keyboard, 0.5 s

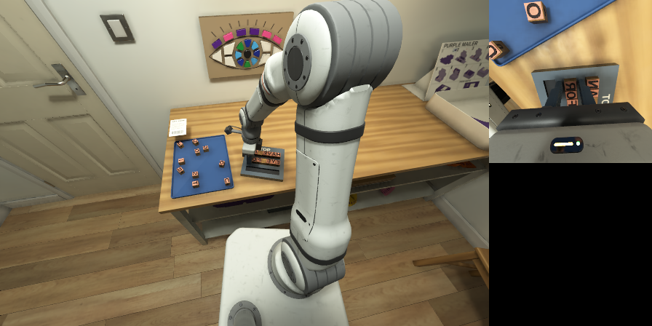R 24 583 457, 0 100 0, 17 -1 99, 32. Camera 620, 0 80 59, 100 0 0

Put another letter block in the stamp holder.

> a17 r33 e4
